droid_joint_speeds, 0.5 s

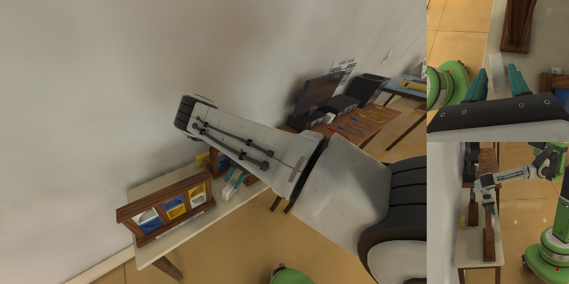R joints 15 84 126 91 -87 -96 -6, 592 -224 92, 15 64 -75, 97 -23 0, 42. Torso joints 508. Base. Head -60 41. Camera 485 122 637, 38 -65 -66, -86 -50 0

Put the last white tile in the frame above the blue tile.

[-0.04, -0.03, 0.03, 0.00, 0.04, 0.03, 0.00, 0.56, 0.000, 0.000, 0.000, 0.000, 0.00, 0.00]
